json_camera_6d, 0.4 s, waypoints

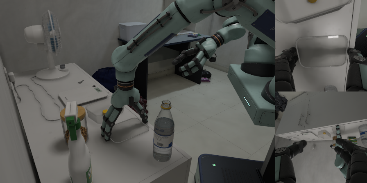R 195 -118 926, -81 57 13, 17 44 -88, 92, tips 0 -58 176, 15 56 178, -15 56 178. L -47 142 813, -2 89 45, 83 -24 51, 152, tips 0 95 175, 15 -89 177, -15 -89 177. Camera 510, 1 -89 -45
{"right": {"position": [0.195, -0.118, 0.926], "rotation": [0.557, 0.694, 0.455, 0.166, 0.444, -0.880], "gripper": 0.092, "thumb": [0.000, -0.058, 0.176], "index": [0.015, 0.056, 0.178], "middle": [-0.015, 0.056, 0.178]}, "left": {"position": [-0.047, 0.142, 0.813], "rotation": [-0.562, -0.380, 0.735, 0.827, -0.235, 0.511], "gripper": 0.152, "thumb": [0.000, 0.095, 0.175], "index": [0.015, -0.089, 0.177], "middle": [-0.015, -0.089, 0.177]}}

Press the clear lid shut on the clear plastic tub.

{"right": {"position": [0.195, -0.118, 0.926], "rotation": [0.557, 0.694, 0.455, 0.166, 0.444, -0.880], "gripper": 0.092, "thumb": [0.000, -0.058, 0.176], "index": [0.015, 0.056, 0.178], "middle": [-0.015, 0.056, 0.178]}, "left": {"position": [-0.047, 0.136, 0.810], "rotation": [-0.562, -0.379, 0.735, 0.827, -0.233, 0.511], "gripper": 0.145, "thumb": [0.000, 0.087, 0.178], "index": [0.015, -0.084, 0.179], "middle": [-0.015, -0.084, 0.179]}}
